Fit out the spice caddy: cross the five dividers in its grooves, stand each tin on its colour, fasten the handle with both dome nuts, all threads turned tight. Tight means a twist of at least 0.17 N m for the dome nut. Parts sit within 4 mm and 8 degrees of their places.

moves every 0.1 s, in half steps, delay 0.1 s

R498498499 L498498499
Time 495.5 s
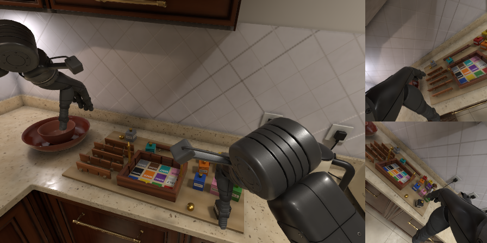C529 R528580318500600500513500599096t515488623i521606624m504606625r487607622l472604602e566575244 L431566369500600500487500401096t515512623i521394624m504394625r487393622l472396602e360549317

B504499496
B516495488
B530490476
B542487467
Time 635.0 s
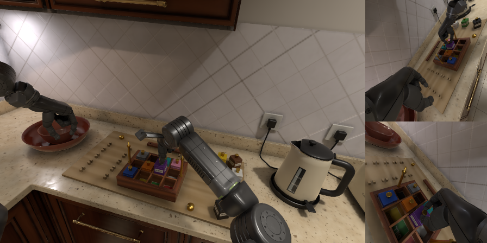C529 R490619387492600500478499598002t515534624i516557625m507545563r490542556l478542551e550599310 L411590380500600499428500430014t515474624i515432625m507457574r490460566l478461559e332578332

R501526498
R501514498
hold
hold
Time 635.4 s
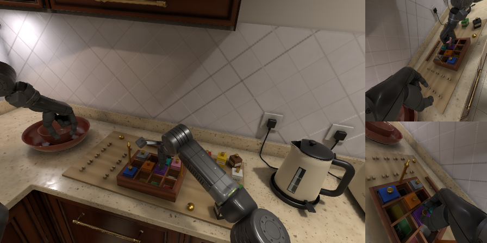C529 R490624387492600500478499598002t515534624i516557625m507545563r490542556l478542551e551601309 L411590380500600499428500430014t515474624i515432625m507457574r490460566l478461559e332578332

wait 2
Rt501507498i501493498r500501500
R501496498t501500500i500499500r500500499
R501494498t500499500i500501500r500499500
R501490498t500499500i500502500r500499500
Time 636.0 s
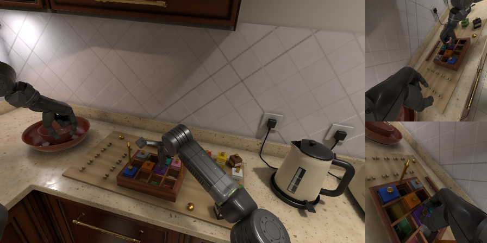C529 R490624387492600500478499598004t515532624i516558626m507545563r490542556l478542551e551601309 L411590380500600499428500430014t515474624i515432625m507457574r490460566l478461559e332578332

R501476498t500498500i500502500
R501458498t500498500i500503500r500501500
R501440496t500493500i499508500m500500502r500499502l500498503
R503430495t500495500m500499507r500499506l500499503
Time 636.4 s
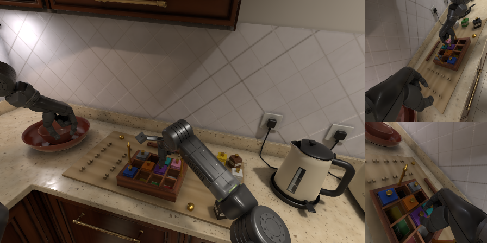C529 R490617387492600500478499598009t515529624i516562626m507545564r490541556l478542551e550598310 L411590380500600499428500430014t515474624i515432625m507457574r490460566l478461559e332578332

R511416495t500497500i499505500m500500505r500499505l501498506
R525408493m500500503l500500503
R554420484m500499504r500501504l500500503e517456485
R581448477499498498500m499499505l500500502e534472471
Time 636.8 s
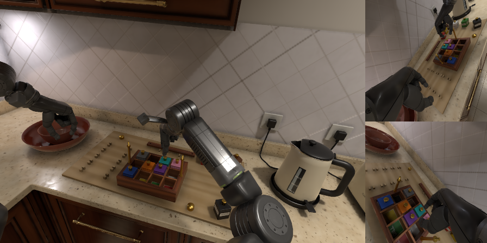C529 R497599385493600500478499598014t515526624i515567626m507543570r490541563l478540557e550589310 L411590380500600499428500430014t515474624i515432625m507457574r490460566l478461559e332578332

R603478473499498496500m499500505e547494457
R604502473m500500502r500500502e549510452
R604516473501500498500m500500501l500499501
R604520473501500496500m500500501r500499501
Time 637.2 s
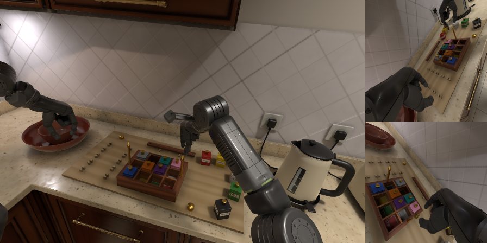C529 R516600381494600500477499597014t515526624i515568626m506543574r490541565l478540558e560590300 L411590380500600499428500430014t515474624i515432625m507457574r490460566l478461559e332578332

R604516473
R606518472499498496500l501500501
R604518473501498496500
R604520473
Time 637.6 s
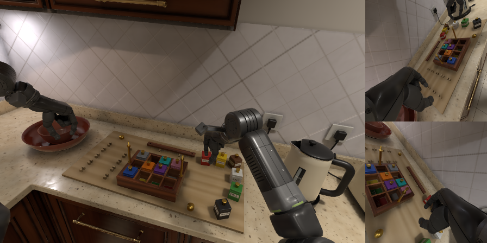C529 R537604376497600500476499597014t515526624i515568626m506543574r490540566l479539559e568594289 L411590380500600499428500430014t515474624i515432625m507457574r490460566l478461559e332578332

R603522473499500496500e528508447
R599528474499500496500
R583548476
R561568482501498498500
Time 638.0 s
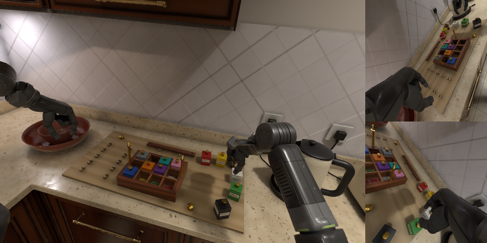C529 R558612371499600500476500597014t515526624i515568626m506543574r490540566l479539560e573596280 L411590380500600499428500430014t515474624i515432625m507457574r490460566l478461559e332578332

R534568489
R513550495
R501524498
hold
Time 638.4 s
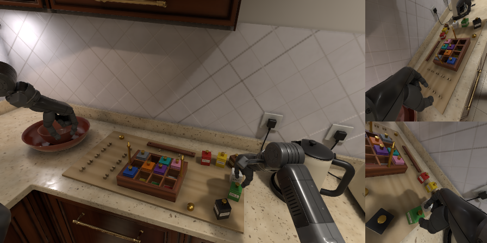C529 R562621370500600500475500597014t515526624i515568626m506543574r490540566l479539560e575601275 L411590380500600499428500430014t515474624i515432625m507457574r490460566l478461559e332578332

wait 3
R498498499
hold
R494498500
hold
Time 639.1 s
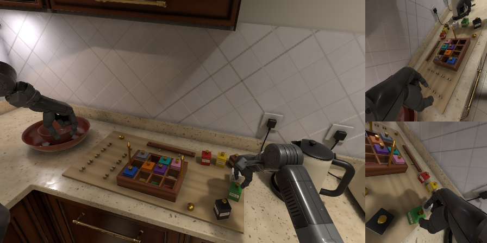C529 R561621370500600500476500597014t515526624i515568626m506543574r490540566l479539560e575601275 L411590380500600499428500430014t515474624i515432625m507457574r490460566l478461559e332578332

hold
hold
R496512499t500503500i500495500
R494526502t500504500i500494500
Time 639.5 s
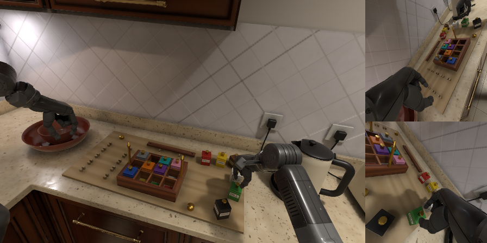C529 R560622370500600500475500597013t515526624i515567626m506543574r490540566l479539560e575602275 L411590380500600499428500430014t515474624i515432625m507457574r490460566l478461559e332578332

R496526501t500504500i501494500
R500514500t500504500i501493500
R499506498t500504500i501494500
Ri501494499
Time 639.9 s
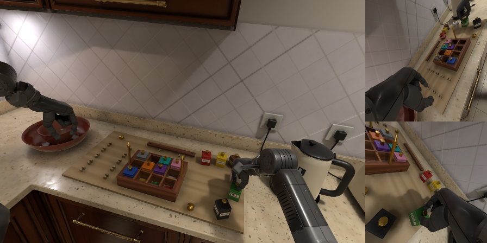C529 R560626371500600501475499597005t515531624i516559626m506543574r490540566l479539560e575603275 L411590380500600499428500430014t515474624i515432625m507457574r490460566l478461559e332578332

Rt500499500i501493499
Rt500502500i500496499
Rt501508498i501491497m500500498r500500499l500500499
R501498496t501514496i502488495m500500497r500500497l500500497
R501480496t501516495i502486494m500500497
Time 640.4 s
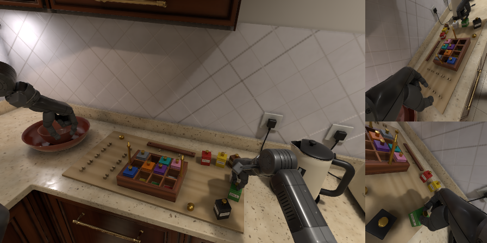C529 R560626371500600500475500597002t515532624i516556625m506543573r490540565l479539558e575603275 L411590380500600499428500430014t515474624i515432625m507457574r490460566l478461559e332578332

R499454496i502486495m500500497r500500497l501500497
R486424495t501513496i502488496m500500497r500500497l501501498
R468412490t501508498i501492498m500500497l501501498
R441420480500496500500t501510497i502491497m500500497r500500497l500500498e498466509
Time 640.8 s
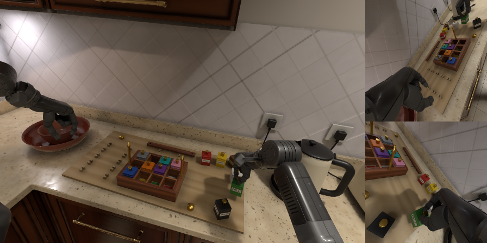C529 R558614370500600500475500597001t515533624i516555626m506544569r490540561l479540555e574599277 L411590380500600499428500430014t515474624i515432625m507457574r490460566l478461559e332578332

R421442473t501511497i502489496m500500497l500500498
R405464469500494500500t501513496i502487495m500500497r500501497l500500498
R396476474500494500500t502514496i502486495m500500497l500501498
R394484480498492501500m500500497r500501498l500501498
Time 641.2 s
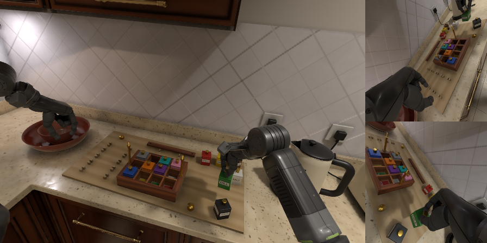C529 R540606365500600501472499596001t515533624i516555625m506544566r490541558l479540553e574595279 L411590380500600499428500430014t515474624i515432625m507457574r490460566l478461559e332578332

R392486489498492501500r500501498
R392486497500494500500m500501498l500501499
R391488504500494500500
R391490512500494500500r499502499e462484562
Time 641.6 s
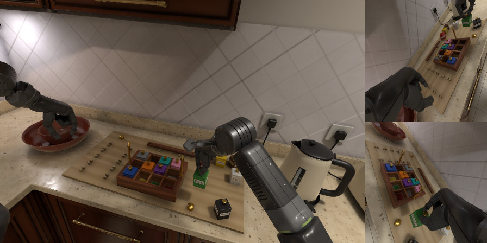C529 R518604364500600500468500595002t515533624i516555626m506545563r490541556l478542551e569594289 L411590380500600499428500430014t515474624i515432625m507457574r490460566l478461559e332578332

R394492522500492500500e455482566
R397494531501492502500e446484570
R399498535501494502500e443488567
R406508537501494502500
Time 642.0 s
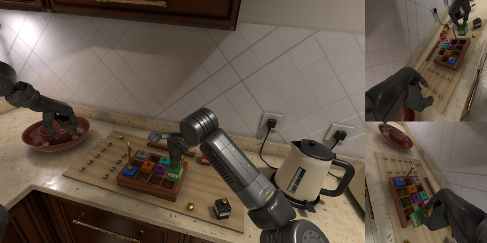C529 R494603371500600500463500593002t515533624i516555626m506545563r490543556l478542551e559591302 L411590380500600499428500430014t515474624i515432625m507457574r490460566l478461559e332578332

R420518533
R450530521
R481532507502498499500
R499522498
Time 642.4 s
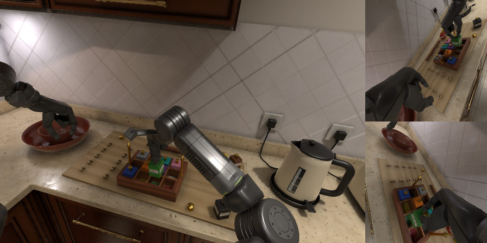C529 R485608375500600499461501592002t515533624i516555626m506545563r490543556l478542551e551592309 L411590380500600499428500430014t515474624i515432625m507457574r490460566l478461559e332578332

R503508495
hold
R501498498
hold
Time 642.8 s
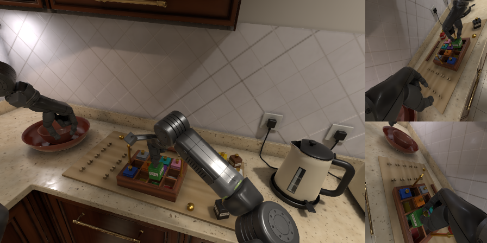C529 R485610375500600500461500592002t515533624i516555626m506545563r490543556l478542551e552593309 L411590380500600499428500430014t515474624i515432625m507457574r490460566l478461559e332578332

hold
hold
R505496497
R507496496
R505498497
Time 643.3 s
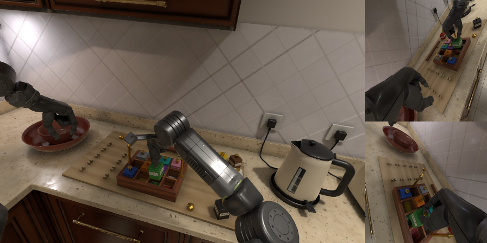C529 R485610375500600500461500592002t515533624i516555626m506545563r490543556l478542551e552593308 L411590380500600499428500430014t515474624i515432625m507457574r490460566l478461559e332578332

hold
hold
hold
R500504500492500502500
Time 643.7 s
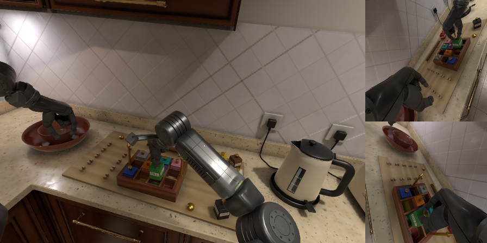C529 R486610375500600500461500592002t515533624i516555626m506545563r490543556l478542551e552593308 L411590380500600499428500430014t515474624i515432625m507457574r490460566l478461559e332578332

R499512502486498504500
R497518503485498504500
R497518503488498503500
R499512502t503514495i502487495
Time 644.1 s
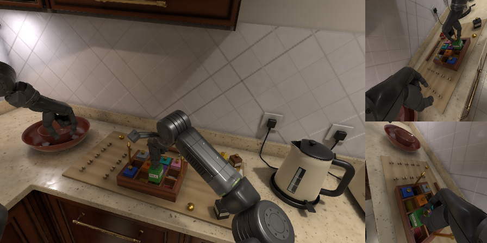C529 R485613376498600491459508591002t515533624i516555626m506545563r490543556l478542551e550595310 L411590380500600499428500430014t515474624i515432625m507457574r490460566l478461559e332578332

R501508502
R501508498505500503500
R503510495508500506500
R506512490512500507500
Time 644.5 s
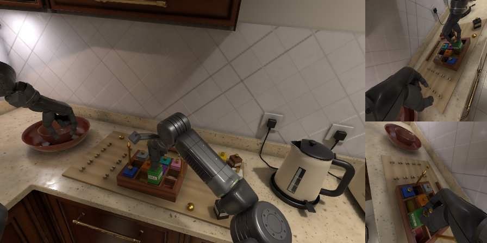C529 R485616376496600492459505591002t516533624i516555626m506545563r490543556l478542551e551597309 L411590380500600499428500430014t515474624i515432625m507457574r490460566l478461559e332578332

R507510488512500507500
R505506488510500506500
hold
R501498498500500500500
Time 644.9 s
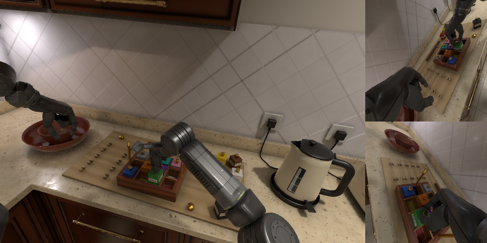C529 R485617375492600499459498591002t516533624i516555626m506545563r490543556l478542551e554600306 L411590380500600499428500430014t515474624i515432625m507457574r490460566l478461559e332578332

R501498498
hold
R501506496
R501522498
